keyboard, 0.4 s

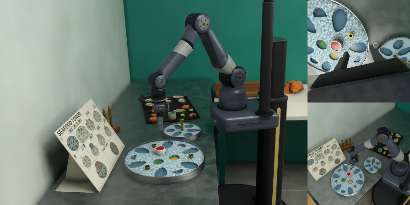R -12 630 1531, 0 100 -1, -11 1 99, 64. Base. Camera 761, -2 32 95, 100 7 0

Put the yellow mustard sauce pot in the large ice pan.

> d8 r7 w114 q3
